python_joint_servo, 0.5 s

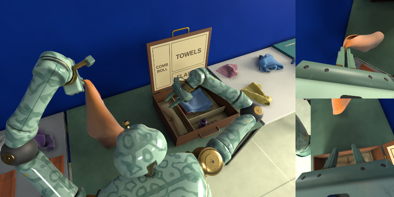R joints 136 76 -94 113 -74 90 -79, 473 -249 221, 11 67 -74, 99 0 14, 40. L joints 153 25 -66 79 152 -142 23, 515 126 492, 61 -15 -78, -79 0 -61, 4. Torso joints 156. Base. Camera -30 48 924, 62 -22 -75, -38 -92 -5
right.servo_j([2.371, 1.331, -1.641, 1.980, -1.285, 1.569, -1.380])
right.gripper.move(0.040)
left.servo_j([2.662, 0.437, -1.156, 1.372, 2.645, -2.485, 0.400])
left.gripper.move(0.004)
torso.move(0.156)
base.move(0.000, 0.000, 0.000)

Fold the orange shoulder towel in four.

left.servo_j([2.662, 0.437, -1.155, 1.373, 2.644, -2.485, 0.399])
left.gripper.move(0.003)
